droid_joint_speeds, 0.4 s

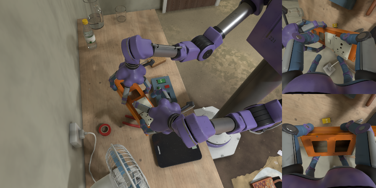R joints 53 -8 67 54 -146 7, 751 -176 170, 13 2 -99, 57 82 10, 127, tips 0 -78 179, 69 -9 179, -7 69 179, -68 8 178. L joints 44 -10 78 82 -126 29, 718 -21 235, 17 -72 -67, -75 35 -56, 98, tips 0 62 179, 56 0 178, 0 -56 178, -62 -2 179. Camera 884 283 947, -20 -46 -86, -92 39 0

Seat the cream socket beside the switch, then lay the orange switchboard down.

[0.00, 0.00, 0.00, 0.00, 0.00, 0.00, 0.43, 0.000, 0.000, 0.000, 0.000, 0.000, 0.000, 0.000, 0.000, 0.000, 0.000, 0.000, 0.000, -0.02, 0.00, -0.01, -0.03, 0.04, -0.04, 0.57, 0.000, 0.000, 0.000, 0.000, 0.000, 0.000, 0.000, 0.000, 0.000, 0.000, 0.000, 0.000]
